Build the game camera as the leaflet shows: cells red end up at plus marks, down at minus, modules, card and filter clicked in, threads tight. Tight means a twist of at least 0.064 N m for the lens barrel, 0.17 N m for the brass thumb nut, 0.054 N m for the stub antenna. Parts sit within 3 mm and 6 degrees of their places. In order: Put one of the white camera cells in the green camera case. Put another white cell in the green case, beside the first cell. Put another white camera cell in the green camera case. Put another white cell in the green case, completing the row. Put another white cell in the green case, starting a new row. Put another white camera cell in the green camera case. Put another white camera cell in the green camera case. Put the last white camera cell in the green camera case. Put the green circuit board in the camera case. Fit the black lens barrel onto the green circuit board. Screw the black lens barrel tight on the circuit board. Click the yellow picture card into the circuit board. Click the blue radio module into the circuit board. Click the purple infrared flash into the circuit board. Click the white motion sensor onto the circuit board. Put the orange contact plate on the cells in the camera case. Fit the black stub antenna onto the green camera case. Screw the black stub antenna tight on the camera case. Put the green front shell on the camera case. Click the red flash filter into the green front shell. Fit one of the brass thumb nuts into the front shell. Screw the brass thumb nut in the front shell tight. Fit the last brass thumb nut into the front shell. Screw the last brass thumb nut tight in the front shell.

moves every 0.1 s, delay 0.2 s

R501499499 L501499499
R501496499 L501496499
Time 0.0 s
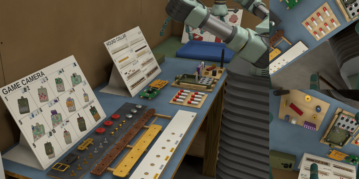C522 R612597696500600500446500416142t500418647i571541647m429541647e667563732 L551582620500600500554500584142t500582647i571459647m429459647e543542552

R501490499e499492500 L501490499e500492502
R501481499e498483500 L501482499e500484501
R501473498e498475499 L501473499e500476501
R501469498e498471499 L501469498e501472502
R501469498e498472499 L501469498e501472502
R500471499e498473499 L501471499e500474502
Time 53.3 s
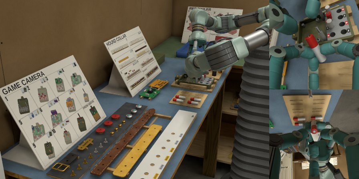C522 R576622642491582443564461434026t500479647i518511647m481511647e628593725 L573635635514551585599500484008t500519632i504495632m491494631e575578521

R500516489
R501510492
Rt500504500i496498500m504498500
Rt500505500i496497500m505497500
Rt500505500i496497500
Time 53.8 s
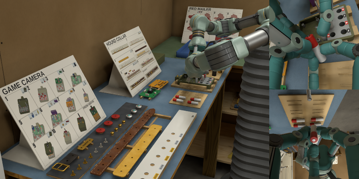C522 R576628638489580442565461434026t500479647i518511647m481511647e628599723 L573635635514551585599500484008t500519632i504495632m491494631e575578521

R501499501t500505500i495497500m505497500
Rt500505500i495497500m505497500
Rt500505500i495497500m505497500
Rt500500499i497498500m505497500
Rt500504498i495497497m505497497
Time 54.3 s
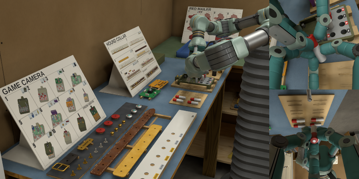C522 R576628638489580442564461434012t500486647i512507647m488507647e628599723 L573635635514551585599500484008t500519632i504495632m491494631e575578521

Rt500509496i489494493m511494493
Rt500514493i483491488m516491488
Ri483491489m516491489
hold
Ri484490490
hold
Lt500493496i496509495m505503496
Lt500498499i499503499m502501499
Lt500501500i501500500m499500500
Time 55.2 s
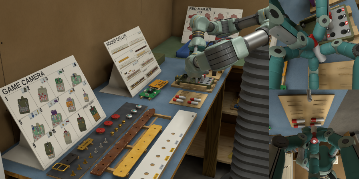C522 R576628638489580442564461434008t500488646i511506646m490506646e628599723 L573635635514551585599500484008t500519632i504495632m492494630e575578521

Lt500502500i502499500m498499500
Lt500503500i503498500m497498500
Lt500504500i504498500m496498500
Lt500507500i515493500m492496501
Lt500504500m492496502
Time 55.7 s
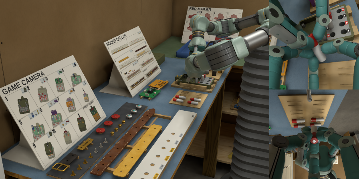C522 R576628638489580442565461434008t500488646i511506646m490506646e628599723 L573635635514551585599500484013t500522633i506494633m489493631e575578521

Lt500499500i510496500
Lt500496500m496498501
hold
hold
R502498501 L502497500
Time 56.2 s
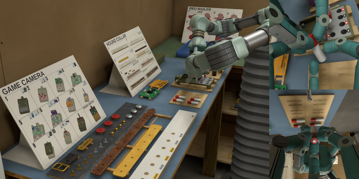C522 R576628638489580442565461434008t500488646i511506646m490506646e628599723 L573635635514551585599500484030t500524633i519488633m481489632e575578521

R504493505502501500500 L501493493
R506489511505502498500 L499489485499500499500
R510493514511505495500 L497491480495498496500
R514501514517507492500 L495495481491495492500t500502500i502499500m498499500
R516509512523510491500 L491503483484490487500
R517514511527512490500 L487509485477485483500
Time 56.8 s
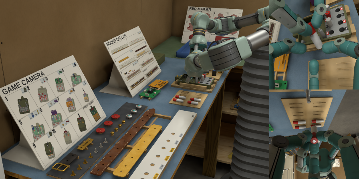C522 R577626641490584446562463431008t500488646i511506646m490506646e628595724 L572633631514552584599498485030t500523633i519488633m480488633e577577517

R516519510529514490500 L484514486471480480500m499500500
R515521509528514491500 L483517487467476478500e477469532
R512523507524512494500 L483518488464471479500
R509522504518508496500i485489490 L484518489463468481500
R505516502510505498500 L484518490463466485500
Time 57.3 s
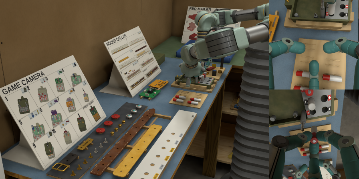C522 R584633647497599484543487411008t500488646i511506646m490506646e619583718 L566638623513574566595472513034t500525633i521487633m478487633e573566521

L483519491464464488500
R502501501 L483520490465464492500
L483521489467465495500
L484519490472471499500
L487516491479478501500
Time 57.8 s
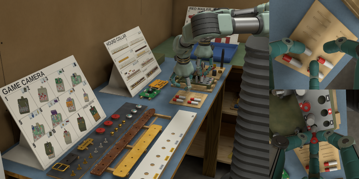C522 R586640648500600500535500406008t500488646i511506646m490506646e615581712 L558648617510597523565476572034t500525633i521487633m478488633e563557543

L493510494488487501500
L498504497
hold
hold
hold
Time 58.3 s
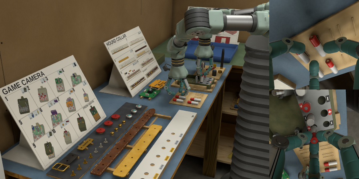C522 R586640648500600500536500407008t500488646i511506646m490506646e615582712 L553655613508600497539500592034t500525633i521487633m478488633e560556557

L501499501
R501499501501500500500 L501501500
L501503500500501500500
R501499500 L502505500
R501500500501500499500 L502506500
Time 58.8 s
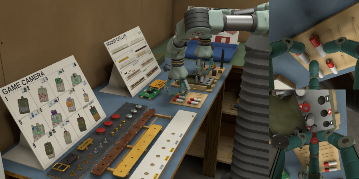C522 R586640648500600500536500407008t500488646i511506646m490506646e615581712 L553655613508600497539500592034t500525633i521487633m478488633e560557557

L502506500500501500500
R501500500502500499500m514491491 L502506500
L502505500
L502505500500501501500
R501499500501500499500 L502504500
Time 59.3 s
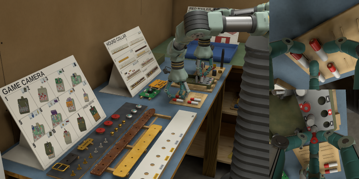C522 R586640648501600502536501407008t500488646i511506646m490506646e614581711 L553658613509600497540499592034t500525633i521487633m478488633e560559558

hold
R501500501
R502502501
R502504501
R502505500
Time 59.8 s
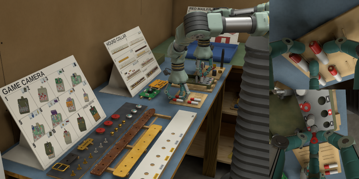C522 R586641648502600503536502407008t500488646i511506646m490506646e614580710 L553660612508600497541500591034t500525633i521487633m478488633e560560558

R501505500
R501505500
R501505501
R502505501
R502505501
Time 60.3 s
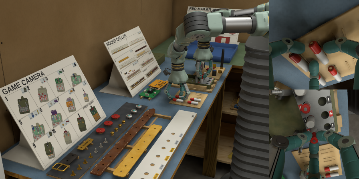C522 R586643648502600503536502407008t500488646i511506646m490506646e614582710 L553660613508600497541500591034t500525633i521487633m478488633e560560558

R502505500
R501504500
hold
hold
hold
